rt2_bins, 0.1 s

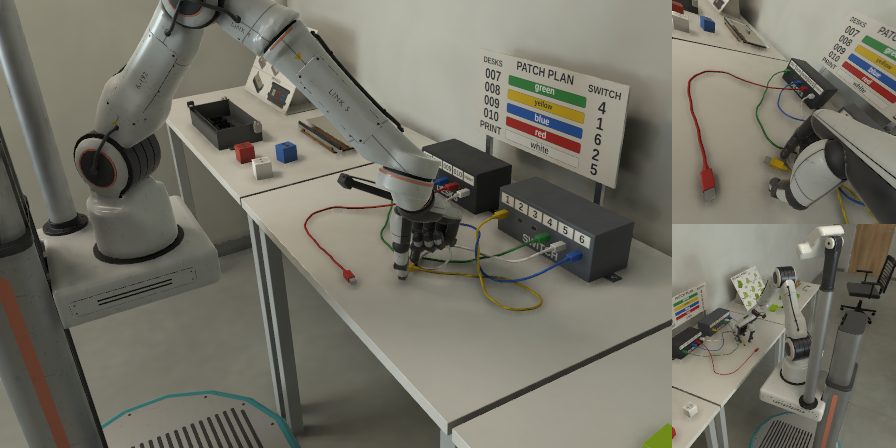R 518 -244 22, -8 11 -99, 81 58 0, 22, tips 21 36 176, 21 97 178, 9 62 105, -14 57 94, -30 56 84. Base. Camera -31 -1128 663, 36 81 -47, 89 -44 -7

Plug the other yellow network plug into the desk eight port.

0 128 128 127 128 128 128 213 128 128 128 128 128 128 128 128 128 128 128 128 128 128 128 128 128 128
